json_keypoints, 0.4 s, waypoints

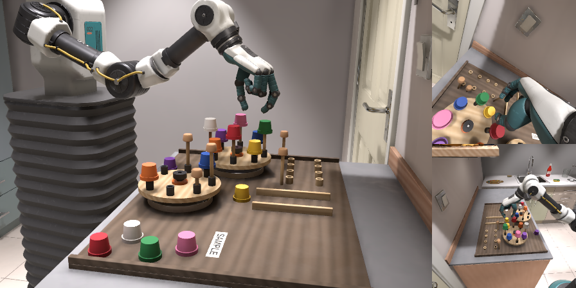R 684 -237 178, 0 0 -100, 100 -1 0, 32, tips 15 23 124, 23 70 125, 6 71 125, -10 40 66, -22 39 59. Base. Camera 957 -1166 350, -35 90 -26, 93 37 0
{"arm": {"points": [684.5, -236.4, 297.9, 658.1, -236.5, 177.9, 710.6, -236.8, 177.9], "thumb": [15.1, 23.1, 124.2], "index": [23.5, 70.5, 125.4], "middle": [6.1, 70.7, 125.4], "ring": [-10.0, 40.2, 65.6], "little": [-21.5, 38.6, 59.4]}, "base": [0.0, 0.0, 0.000]}

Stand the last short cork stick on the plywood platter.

{"arm": {"points": [722.1, -163.4, 267.7, 696.2, -163.5, 147.6, 748.8, -163.8, 147.8], "thumb": [15.2, 22.7, 124.1], "index": [23.4, 70.0, 125.4], "ring": [-10.0, 40.4, 65.9], "little": [-21.0, 38.9, 59.0]}, "base": [0.1, -0.1, 0.000]}
